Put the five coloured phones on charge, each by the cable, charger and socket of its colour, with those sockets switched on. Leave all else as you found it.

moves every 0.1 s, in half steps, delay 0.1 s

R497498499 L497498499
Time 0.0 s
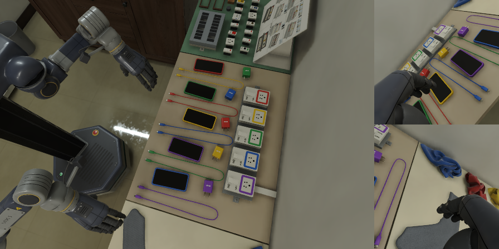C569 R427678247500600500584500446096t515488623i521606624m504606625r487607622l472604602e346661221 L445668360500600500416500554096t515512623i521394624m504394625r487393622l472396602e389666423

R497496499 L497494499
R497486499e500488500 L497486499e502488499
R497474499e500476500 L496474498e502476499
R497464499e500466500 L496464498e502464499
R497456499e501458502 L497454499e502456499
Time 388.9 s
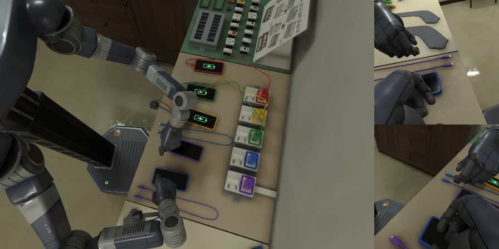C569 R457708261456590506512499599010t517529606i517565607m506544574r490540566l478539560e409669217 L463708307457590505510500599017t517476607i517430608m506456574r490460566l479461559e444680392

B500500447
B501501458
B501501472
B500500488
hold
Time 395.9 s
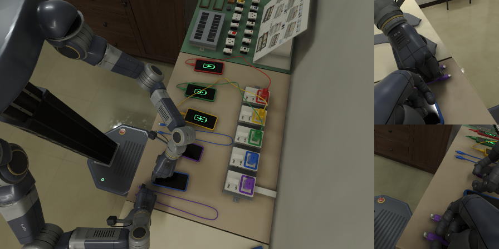C569 R438730258461591514529498596000t517536607i518559607m506544574r490540566l478539560e378681221 L456721286458590512527500596017t517476607i517430608m506456574r490460566l479461559e453682372

Rt501507495i501493496m500500498r500500498l501500499
Rt502517488i503486491m500500497r500500497l501500497
Rt503523483i504480486m500500497
Rt503523485m500500497r500500497l501500497
Ri505479485m500500497r500500497l501500497
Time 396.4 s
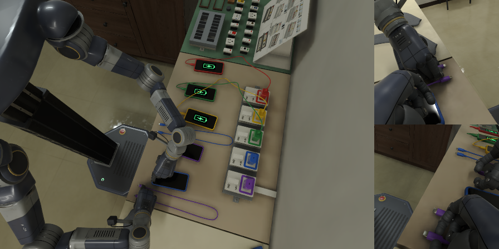C569 R438732257461591512529500596000t518536605i519559607m506544571r490540564l479539557e378681221 L456721286458590512527500596017t517476607i517430608m506456574r490460566l479461559e453682372

Rm500500497
Rm500500497r500500497l500500498
Rm500500497r500500497l500500498
R498504501
Rm500500497r500501498l500501498
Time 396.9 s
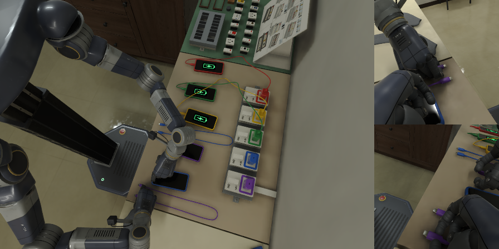C569 R438732257461591512529500596000t518536606i518559607m507544567r490540559l479539554e378681220 L456721286458590512527500596017t517476607i517430608m506456574r490460566l479461559e453682372

R498500501
R498498501
R498492501i505478485m500501498r499501499l500501499
R498484501t501520488i504481488r499501498
R498474501t500515491i503485491m500501498l500501498e502488489
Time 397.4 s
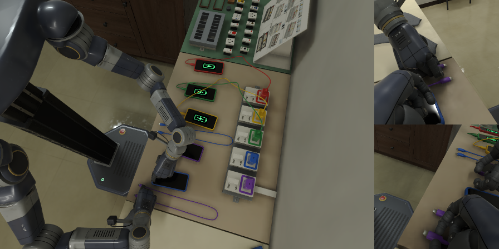C569 R438730257461591512529500596001t518536606i518558608m507545563r490541557l478541552e378681220 L456721286458590512527500596017t517476607i517430608m506456574r490460566l479461559e453682372

R497466499t500511494i502489493m500501498r500501498 L498500501
R496460491l500501499 L495500493
R494458480r500502499 L492502481
R486466459 L487504460499502498500
R479478439m500500501r500501500 L481506445
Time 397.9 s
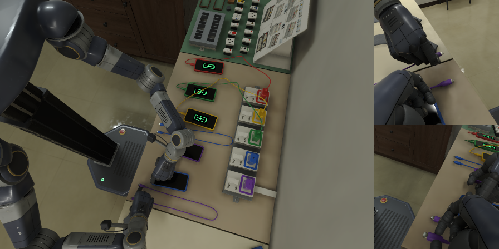C569 R437720252461591512529500596001t517536606i518559608m507546561r490543555l478542550e376677217 L455721281458590512528500596017t517476607i517430608m506456574r490460566l479461559e454681368

R477484428 L479506439499502498500
R478488433e486476480 L479506442e509482453
R483492451e491474480 L485504457498500497500
R488494472e494478485 L490502475
R495496489 L494500492
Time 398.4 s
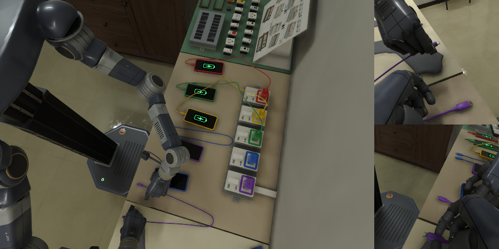C569 R432718236461591512529500596001t517536606i518559608m507546562r490543555l478542550e372672213 L451723268460591512529500596017t517476607i517430608m506456574r490460566l479461559e455678359

hold
hold
hold
hold
hold
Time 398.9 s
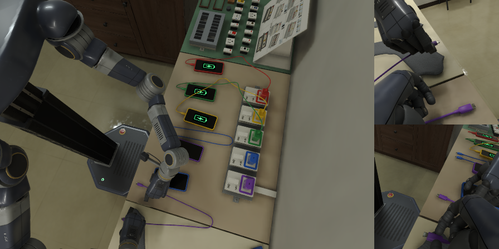C569 R432717235461591512529500596001t517536606i518559608m507546562r490543555l478542550e372671212 L450723267460591512528500596017t517476607i517430608m506456574r490460566l479461559e455677358

hold
Rt501510495l500500501
hold
hold
hold
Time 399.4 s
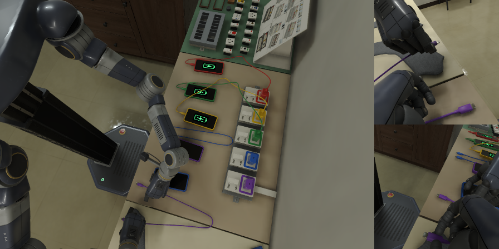C569 R432717235461591512529500596001t517536606i518558608m507546562r490543555l478542551e372671212 L450723267460591512528500596017t517476607i517430608m506456574r490460566l479461559e455677358

hold
hold
hold
hold
hold
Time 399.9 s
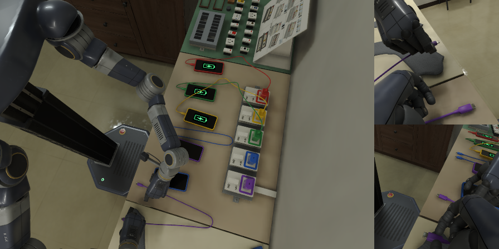C569 R432717235461591512529500596001t517536606i518558608m507546562r490543555l478542551e372671212 L450723267460591512528500596017t517476607i517430608m506456574r490460566l479461559e455677358

hold
hold
hold
hold
hold
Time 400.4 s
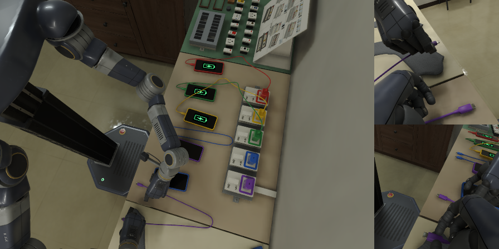C569 R432717235461591512529500596001t517536606i518558608m507546562r490543555l478542551e372671212 L450723267460591512528500596017t517476607i517430608m506456574r490460566l479461559e455677358

hold
hold
L492502503500502500500
L485504503
L473510507501504502500
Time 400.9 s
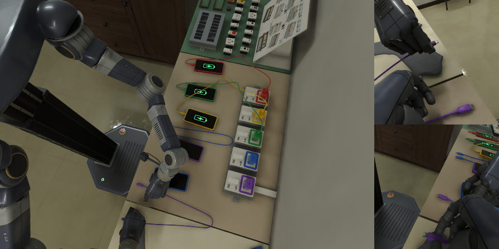C569 R432717235461591512529500596001t517536606i518558608m507546562r490543555l478542551e372671212 L449723267460591512529500596017t517476607i517430608m506456574r490460566l479461559e455677358

L464514508501506502500
Rt501510496i502488492 L460518508499506503500
L462518509499506503500
L476518507
L486518505500502500500
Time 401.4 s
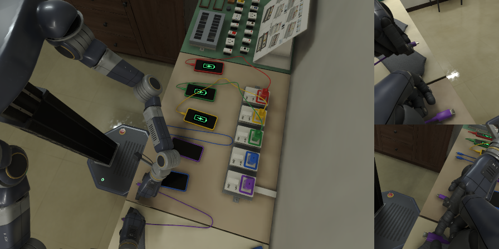C569 R432717236461591512529500596001t517536606i518558608m507546562r490543555l478542551e372671212 L440728269459590515534500594017t517476607i517430608m506456574r490460566l479461559e452681359

L492518503
L497516502
L499510503
L499508503500500500500
hold
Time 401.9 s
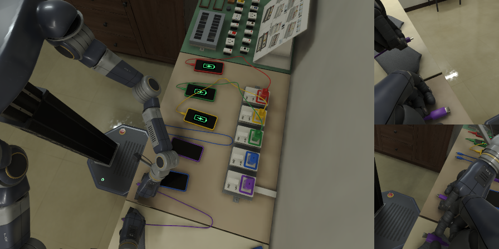C569 R432717236461591512529500596002t517535607i518557607m507546562r490543555l478542551e372671212 L439731269459590515534500594017t518476606i517431607m506456574r490460566l479461559e450682358

hold
hold
R498498501t501511493i502490493
Lt498500501
Li500499501
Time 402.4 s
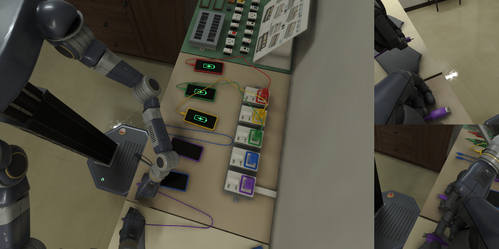C569 R432717236461591512529500596002t517535607i518557607m507546562r490543555l478542551e372671212 L439731269459590515535500594017t518476606i517431607m506456574r490460566l479461559e450682358

hold
hold
Lt497500501
hold
Li499499502
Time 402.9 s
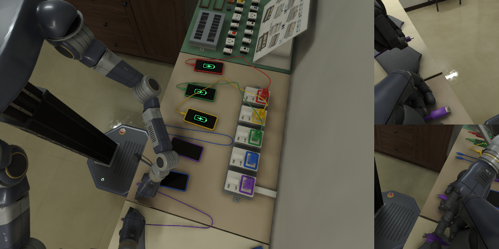C569 R432717235461591512529500596002t517535607i519557607m507546562r490543555l478542551e372671212 L439731269459590515534500594017t518476606i517431607m506456574r490460566l479461559e450682358

hold
hold
hold
Lt496500500
hold
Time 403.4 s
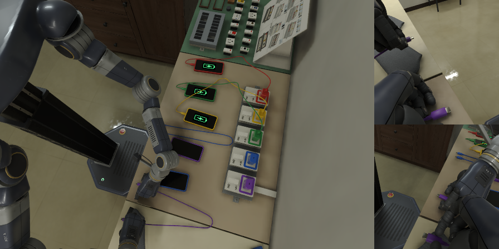C569 R432717235461591512529500596002t517535607i519557607m507546562r490543555l478542551e372671212 L439731269459590515534500594017t518476607i517431608m506456574r490460566l479461559e450682358

hold
hold
Rt502512494i502491495 Lt497500501i499498501
hold
hold
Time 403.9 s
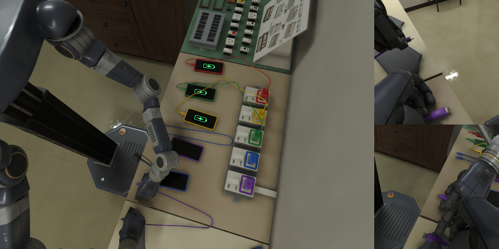C569 R432717235461591512529500596002t517535607i519557607m507546562r490543555l478542551e372671212 L439731269459590515534500594017t517475606i517431608m506456574r490460566l479461559e450682358

hold
Lt497501501i499498501
hold
Li499497501
hold
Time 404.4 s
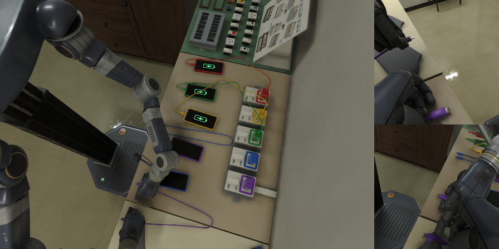C569 R432717235461591512529500596001t517535607i519558607m507546562r490543555l478542551e372671212 L439731269459590515534500594017t517475606i517431608m506456574r490460566l479461559e450682358

hold
hold
hold
hold
hold
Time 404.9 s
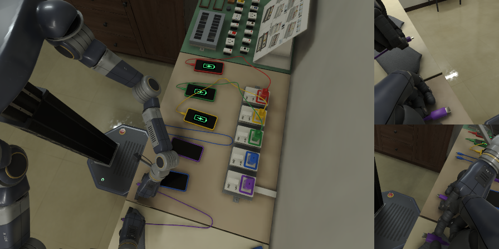C569 R432717235461591512529500596001t517535607i519558607m507546562r490543555l478542551e372671212 L439731269459590515534500594017t517475606i517430608m506456574r490460566l479461559e450682358

Lt498502502
hold
hold
hold
hold
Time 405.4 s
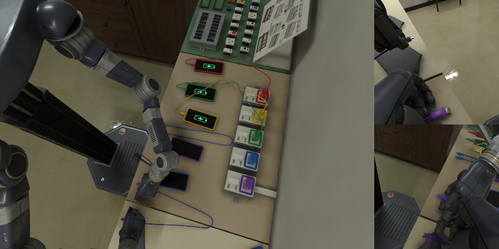C569 R432717235461591512529500596001t517535607i519558607m507546562r490543555l478542551e372671212 L439731269459590515534500594018t517476606i517430608m506456574r490460566l479461559e450682358

Li500499501
hold
hold
Rt502512493
hold
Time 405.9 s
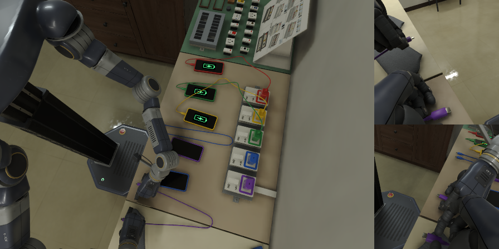C569 R432717235461591512529500596001t517535607i519558607m507546562r490543555l478542551e372671212 L439731269459590515534500594018t517476607i517430608m506456574r490460566l479461559e450682358

hold
hold
Li499500501
hold
hold
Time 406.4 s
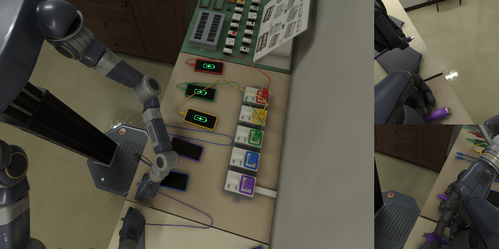C569 R432717235461591512529500596001t517535607i519558607m507546562r490543555l478542551e372671212 L439731269459590515534500594018t517476607i517430608m506456574r490460566l479461559e450682358

hold
hold
hold
hold
hold
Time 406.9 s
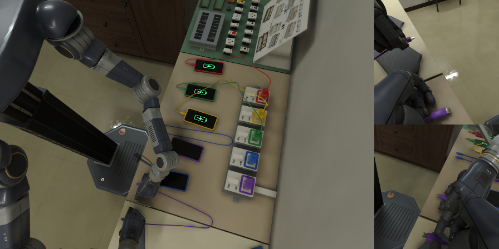C569 R432717235461591512529500596001t517535607i519558607m507546562r490543555l478542551e372671212 L439731268459590515534500594018t517476607i517430608m506456574r490460566l479461559e450682358

Lt498501500
hold
hold
hold
Lt498501501
